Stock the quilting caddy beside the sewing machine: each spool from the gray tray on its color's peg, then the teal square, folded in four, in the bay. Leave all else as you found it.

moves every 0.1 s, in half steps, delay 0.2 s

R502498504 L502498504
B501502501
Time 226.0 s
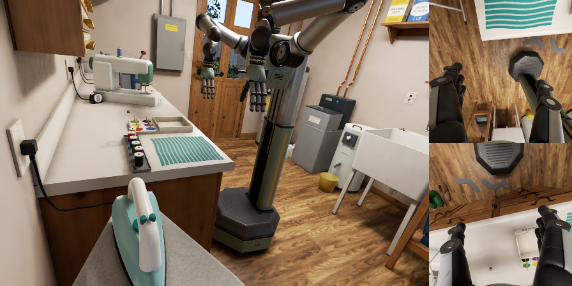C522 R494556574501600501528500404126t500425645i523574647m500574647r477574647e479458642 L539540468500600499472501596126t500576645i523426647m500426647r477426647e609441468

B503508503
B505515505
R501500496 B507523508
B510530511
B513537514
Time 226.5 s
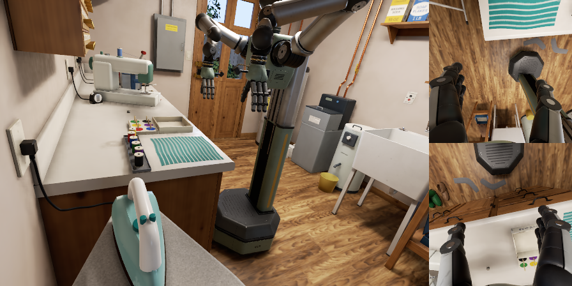C522 R494556569501600500530500404126t500425645i523574647m500574647r477574647e478458637 L540540464500600499471501596126t500576645i523426647m500426647r477426647e610441464

L503500497 B514543516
B515548518
B517553519
B519557521
B519559522
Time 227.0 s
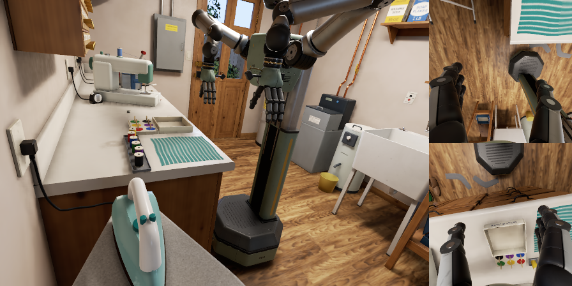C522 R495556538501600501535500406126t500425645i523574647m500574647r477574647e476458608 L548540437500600499466501594126t500576645i523426647m500426647r477426647e617441443

B520562523
B520561522
B520562523
B519561522
B518558521
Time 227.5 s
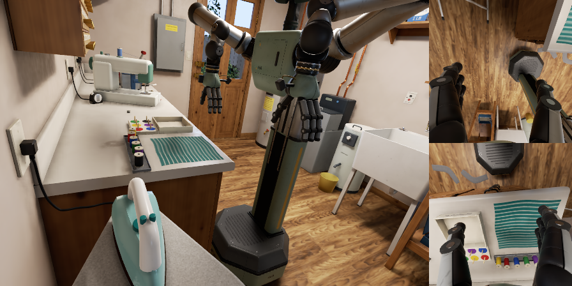C522 R501556494501600501543501410126t500425645i523574647m500574647r477574647e475458564 L562540398500600500458500591126t500576645i523426647m500426647r477426647e630441411

B518556521
B517552519
B516548518
B514542516
B512535513
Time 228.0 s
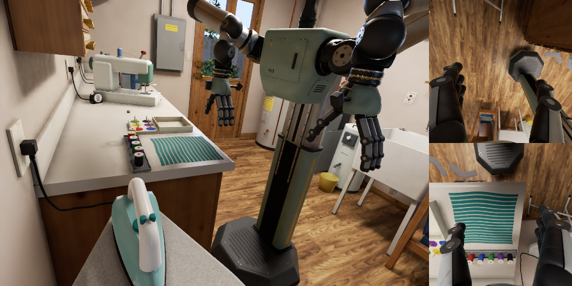C522 R509556455500600501550501413126t500425645i523574647m500574647r477574647e478458522 L577540364500600500451500587126t500576645i523426647m500426647r477426647e645441382

B510529510
B507522508
B505514506
B502507503
hold
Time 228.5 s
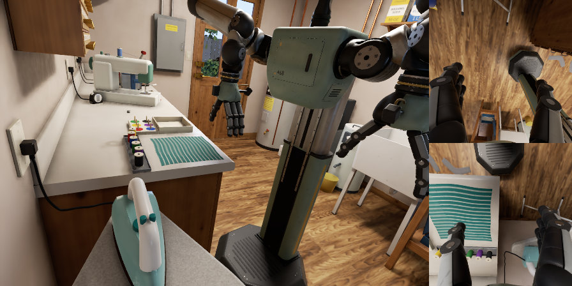C522 R515556434500600501554501416126t500425645i523574647m500574647r477574647e481458497 L587540346500600500447500585126t500576645i523426647m500426647r477426647e654440365

hold
hold
hold
hold
E496501
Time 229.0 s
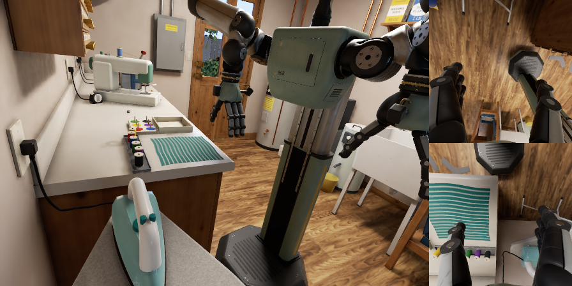C522 R515556434500600501554500416126t500425645i523574647m500574647r477574647e482458495 L588540345500600499447501585126t500576645i523426647m500426647r477426647e655441363

E476505
E445511
E413518
E395521
E395521
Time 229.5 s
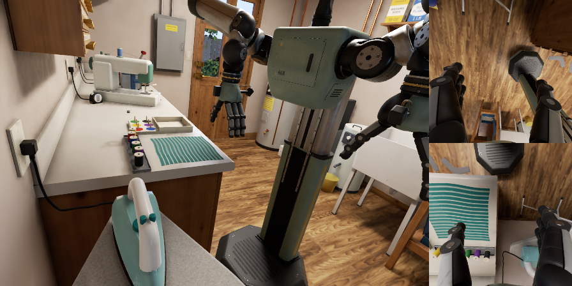C522 R515556433500600501554500416126t500425645i523574647m500574647r477574647e482458494 L588540345500600499447500585126t500576645i523426647m500426647r477426647e655441363

E417517
E450511
hold
hold
hold
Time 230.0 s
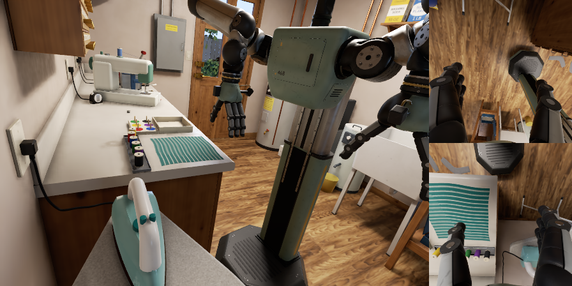C522 R515556433500600501554500416126t500425645i523574647m500574647r477574647e482458494 L588540345500600499447500585126t500576645i523426647m500426647r477426647e655441363

hold
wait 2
R486502510500494500500t500502500i500498500m500498500r500498500
R468504518500486500500t500506500i500494500m500494500r500494500
R447508529500476500500t500509500i500491500m500491500r500491500
R431512536500470500500t500510500i500490500m500490500r500490500
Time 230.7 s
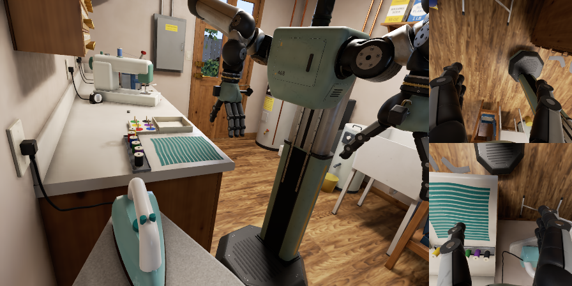C522 R514556434500600501555501417126t500425645i523573647m500573647r477573647e481458495 L588540345500600499447500585126t500576645i523426647m500426647r477426647e655441363

R424514538498466499500t500509499i500490499m500490499r500490499
R422514537497466501500t500508499i500490499m500490499r500490499
R422514539499464502500t500506500i500490500m500490500r500490500e492498546
R423512540502464501500t500506500i500490500m500490500r500490500
R422512537500464500500t500507500i500489500m500489500r500489500
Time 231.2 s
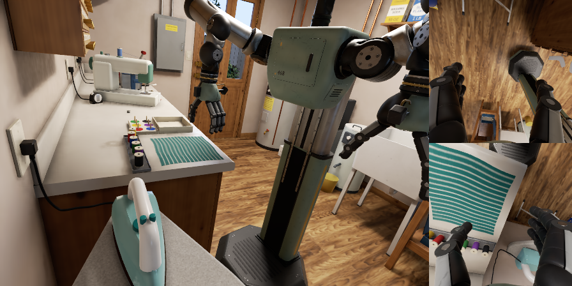C522 R495560442501600500576500435101t500439645i523557646m500557646r477557646e476460509 L588540345500600499447500585126t500576645i523426647m500426647r477426647e655441363

R422512537499466502500t500508500i500489500m500489500r500489500
R422514539499466502500t500509500i500489500m500489500r500489500
R422514539499464502500t500509499i500489500m500489500r500489500
R423514540499464502500t500510499i500488500m500488500r500488500e498502523
R424512538499466502500t500510500i500495500m500495500r500495500e494514521
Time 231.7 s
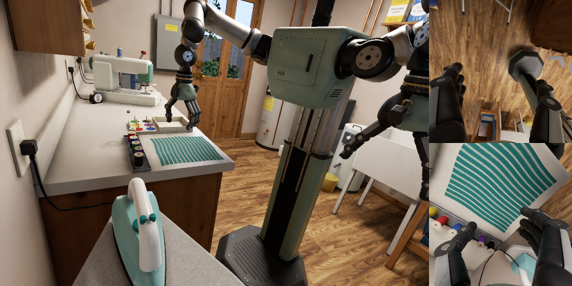C522 R474564452500600501593500464076t500448645i523541647m500541647r477541647e475461520 L588540345500600499447500585126t500576645i523426647m500426647r477426647e656441363

R424512538500466500500t500510500i500495500m500495500r500495500e492524523
R422514539500466500500t500510500e493524514
R420514539499464502500t500503500i500499500m500499500r500499500e492528510
R424514538499464502500t500507499i500495499m500495499r500495499e493524506
R422514539499464502500t500501500i500499500m500499500r500499500e493526502
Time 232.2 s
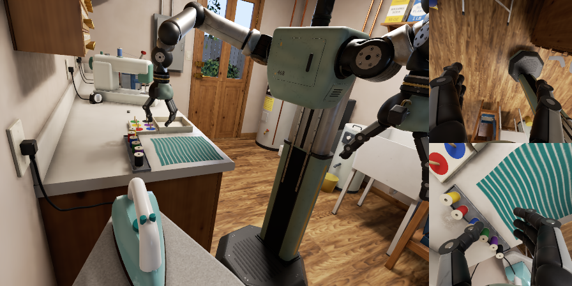C522 R452568462501600500600499496052t500461645i523531647m500531647r477531647e473465527 L588540345500600499447500585126t500576645i523426647m500426647r477426647e656441363

R424514538499466502500t500504500e493526495
R424514538499466502500t500506500i500498500m500498500r500498500e495520490
R427512535499466502500t500515497i500493499m500493499r500493499e494524481
R443508528499472502500t500501500i500501500m500501500r500501500e494524481
R465506521501482503500t500498501e495520483
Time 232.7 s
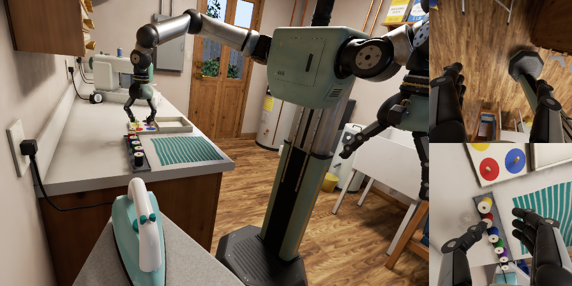C522 R430572471501600500596500529044t500467645i523529646m500529646r477529646e472471528 L588540345500600499447501585126t500576645i523426647m500426647r477426647e656441363

R483500511e499506487
R496498505500498500500e500502489
hold
hold
hold
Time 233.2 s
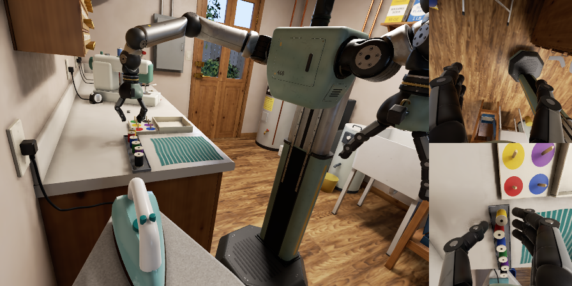C522 R421574476500600500590500543042t500469645i523529646m500529646r477529646e471474525 L588540345500600499447501585126t500576645i523426647m500426647r477426647e656441363

hold
hold
R503498503
hold
hold
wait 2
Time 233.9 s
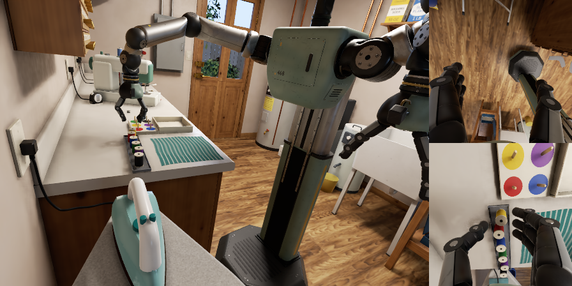C522 R421573476500600500590500543043t500469645i523529646m500529646r477529646e471474525 L588540345500600499447501585126t500576645i523426647m500426647r477426647e656441363

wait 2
R505512493
R508524484499500502500t500502500i500499500m500499500r500499500
R507534486
R505536493t500506499i500498500m500498500r500498500
R503534499t500503500i500498500m500498500r500498500
R502526501i500499500m500499500r500499500
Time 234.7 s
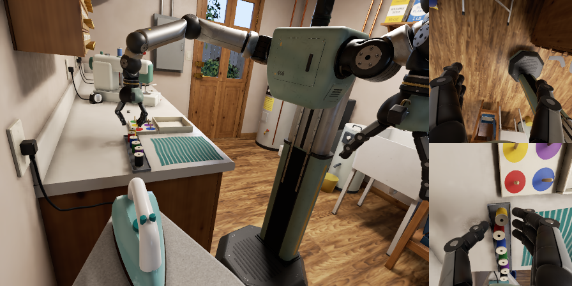C522 R422578473500600500590500543041t500470645i523529646m500529646r477529646e470477524 L588540345500600499447501585126t500576645i523426647m500426647r477426647e656441363

Rt500505499i500497500m500497500r500497500
R504502501t500501500i500498500m500498500r500498500
Rt500503499i500499500m500499500r500499500
Rt500501500i500499500m500499500r500499500
Rt500504500i500496500m500496500r500496500
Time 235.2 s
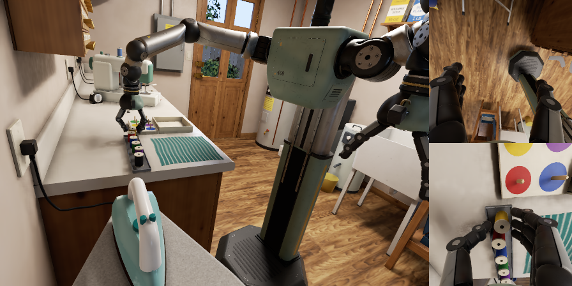C522 R422584473500600500590500543033t500475645i523526646m500526646r477526646e470480522 L588540345500600499447501585126t500576645i523426647m500426647r477426647e656441363

Ri500492500m500492500r500492500
Rt500504500i500496500m500496500r500496500
Rt500501500i500496500m500501500r500496500
Ri500501500m500499500r500501500
Rt500503499i500499500m500496499r500499500
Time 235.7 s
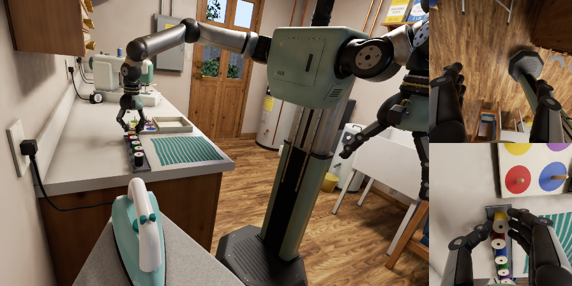C522 R422584473500600500590500543026t500478645i523520646m500522647r477520646e470480522 L588540345500600499447501585126t500576645i523426647m500426647r477426647e656441363

Rt500506498i500498499m500494499r500498499
Rt500508498i500496499r500496499
Rm500494499
Rm500493498
Ri500498500m500491498r500498500
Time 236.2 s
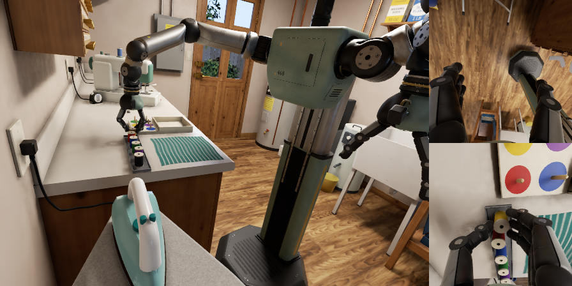C522 R422584473500600500590500543024t500480644i523517646m500522647r477517646e470480522 L588540345500600499447501585126t500576645i523426647m500426647r477426647e656441363

hold
R501496503
R501482503i500499500r500499500
R501464503
R501444509
R498434518
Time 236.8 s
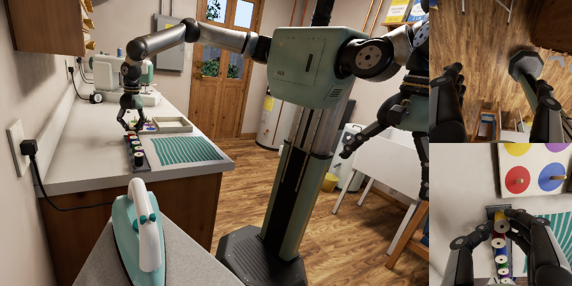C522 R422583473500600500590500543024t500481644i523515645m500522647r477515645e470480523 L587540345500600499447501585126t500576645i523426647m500426647r477426647e656441363

R493442542
R487460565
R482480585
R479494592
R479502592
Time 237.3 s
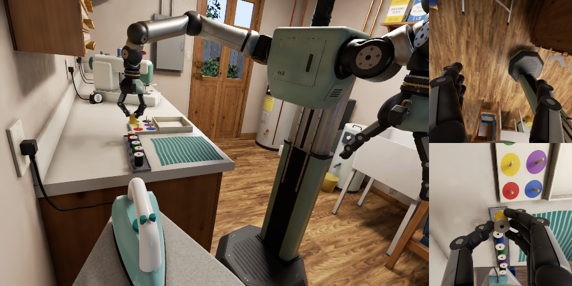C522 R420569481499600500590501543024t500481644i523514645m500522647r477514645e472472531 L588540345500600499447500585126t500576645i523426647m500426647r477426647e656441363

R482500585t500506498m500490497
R487500564
R492500544502500501500
R496498522
R500498506
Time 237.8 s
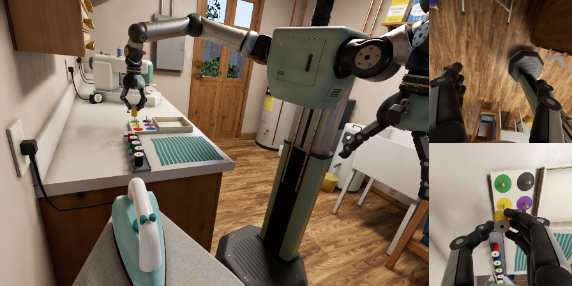C522 R414568503500600500590500543024t500481644i523514645m500522647r477514645e473472544 L587540345500600499447501585126t500576645i523426647m500426647r477426647e656441363

hold
hold
hold
hold
hold
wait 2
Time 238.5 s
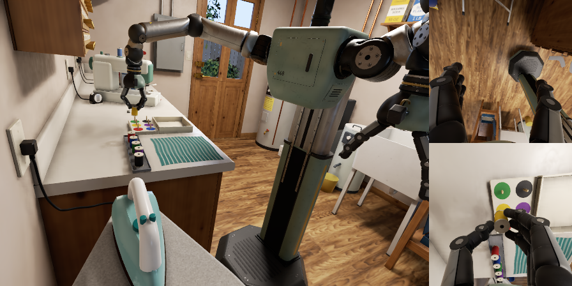C522 R413568506500600500590500543024t500481644i523514645m500522647r477514645e473473545 L587540345500600499447501585126t500576645i523426647m500426647r477426647e656441363

hold
R504498501
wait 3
R510504497500500494500
R517510494502500488500
R512514496
R506516500
R504518501
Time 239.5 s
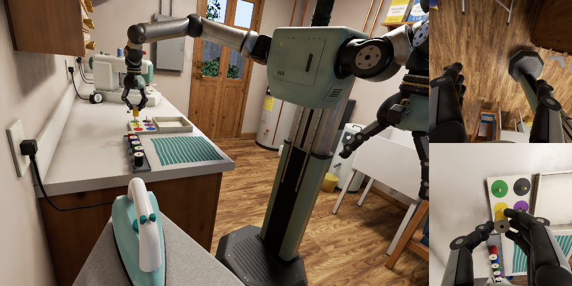C522 R415570505504600501590496543024t500481644i523514645m500522647r477514645e473473542 L588540345500600499447501585126t500576645i523426647m500426647r477426647e656441363

R503520503
R501524503
R502528501
R502528501
R502522501
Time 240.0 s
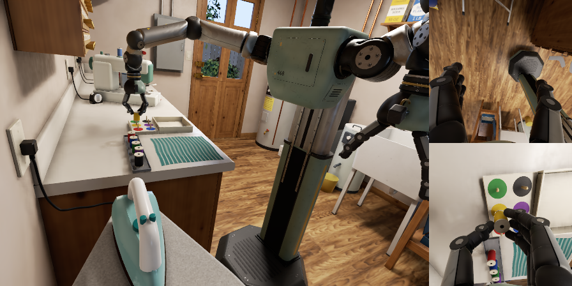C522 R416575505505600501590495543024t500481644i523514645m500522647r477514645e472476541 L588540345500600499447501585126t500576645i523426647m500426647r477426647e656441363

R504512501
hold
hold
hold
Rt500504499m500492498
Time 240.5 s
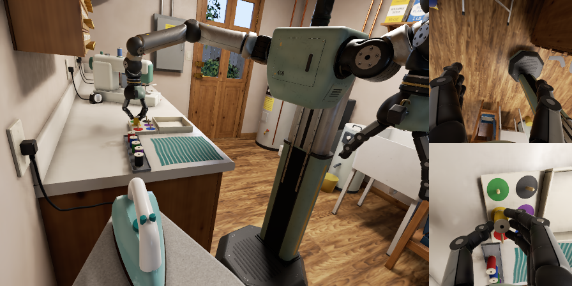C522 R416581505505600501590495543024t500481644i523514645m500522647r477514645e472479541 L587540345500600499447501585126t500576645i523426647m500426647r477426647e656441363

Rt500501500m500497499
Rt500499500m500501500
Ri500501500r500501500
Ri500502500m500501500r500502500
Rt500499500m500501500
Rt500497500i500504500m500503500r500504500
Rt500494500i500507501m500504500r500507501
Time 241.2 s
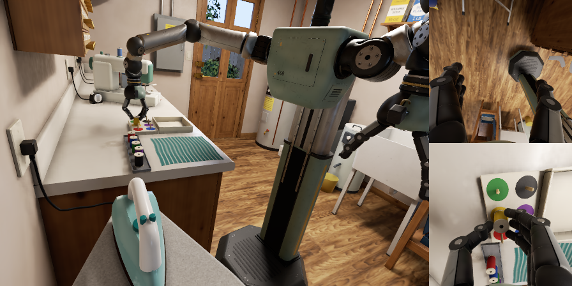C522 R416581505505600501590495543027t500479644i523516645m500523647r477516645e472479541 L588540345500600499447501585126t500576645i523426647m500426647r477426647e656441363

Ri500507501m500502500r500507501
Rt500497500i500506501m500500499r500506501
R502496501
R502480501t500496500i500506500m500503499r500506500
R503462497m500504500
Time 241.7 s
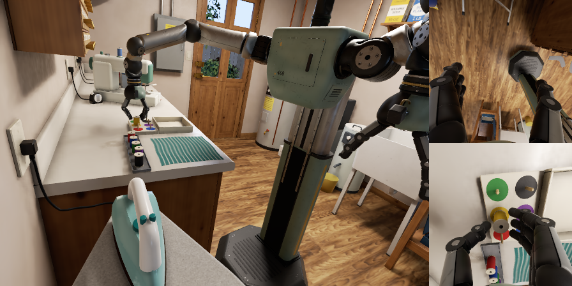C522 R416581505505600501590495543035t500473645i523523646m500526647r477523646e472479541 L588540345500600499447501585126t500576645i523426647m500426647r477426647e656441363

R506450479497500501500t500496500i500504500r500504500
R510450457
R517470430499500502500
R520494411501500503500
R521504401500498504500
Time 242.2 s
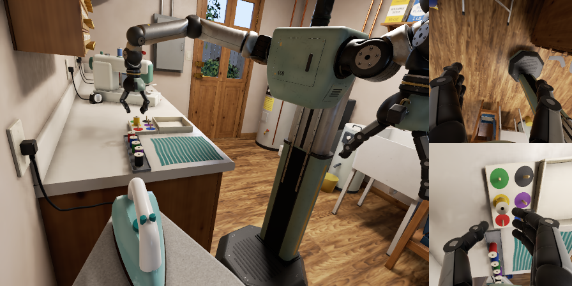C522 R417570498504600500590496543042t500469645i523529646m500529647r477529646e472474540 L588540345500600499447501585126t500576645i523426647m500426647r477426647e656441363

R521506401
R522506406499500502500
R520504411
R517502430497500501500
R511500453
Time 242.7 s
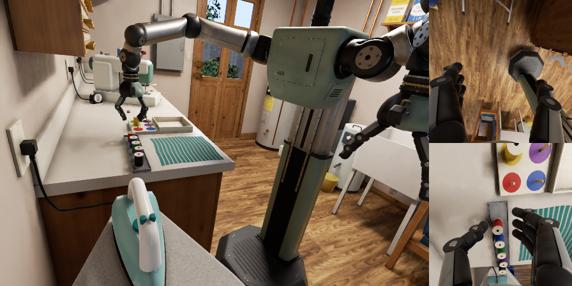C522 R423572471502600501590498544043t500469645i523529647m500529647r477529647e471475524 L587540345500600499447501585126t500576645i523426647m500426647r477426647e656441363

R506500479499500502500
hold
hold
hold
hold
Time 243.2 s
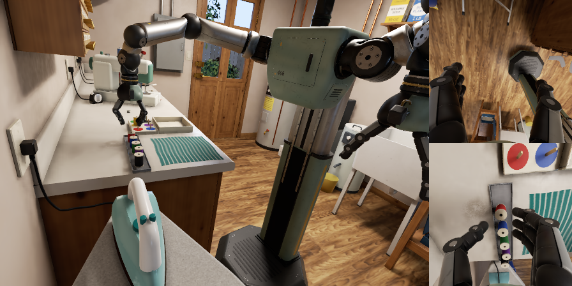C522 R425572462501600500590499544043t500469645i523529647m500529647r477529647e471477516 L588540345500600499447501585126t500576645i523426647m500426647r477426647e656441363

hold
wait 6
R501514503
R499532502499502502500t500501500i500498500m500498500r500498500
R499540502i500499500m500499500r500499500
R499540502t500505500i500498500m500498500r500498500
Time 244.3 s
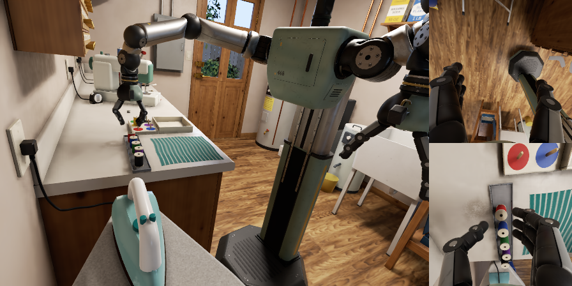C522 R424574462501600500590499544043t500469645i523529647m500529647r477529647e471477516 L588540345500600499447500585126t500576645i523426647m500426647r477426647e656441363

R503534503t500502500i500498500m500498500r500498500
R504524501i500499500m500499500r500499500
R501512503t500504500i500497500m500497500r500497500
Rt500499500i500501500m500501500r500501500
Rt500503500i500498500m500498500r500498500
